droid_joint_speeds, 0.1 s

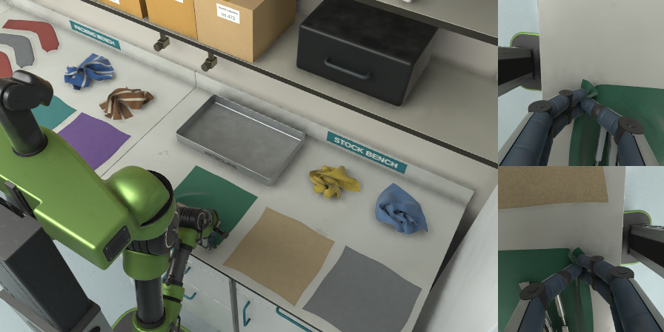R joints -20 -25 132 -13 -69 -160, 348 -150 17, -1 0 -100, -100 0 1, 0, tips 0 -8 145, 12 3 147, -12 3 147. L joints -37 -19 127 -23 -76 -144, 348 69 17, -2 0 -100, 100 0 -2, 0, tips 0 8 145, 12 -1 146, -12 -2 146. Torso joints 696. Base. Camera -282 -729 1437, 53 35 -77, 54 -84 -1

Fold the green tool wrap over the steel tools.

[0.04, 0.03, -0.03, 0.02, 0.00, -0.04, 1.00, 0.000, 0.000, 0.000, 0.000, 0.000, 0.000, 0.000, 0.000, 0.000, 0.02, 0.03, -0.04, 0.01, 0.01, -0.01, 1.00, 0.000, 0.000, 0.000, 0.000, 0.000, 0.000, 0.000, 0.000, 0.000, 0.000, 0.000, 0.000, 0.00]
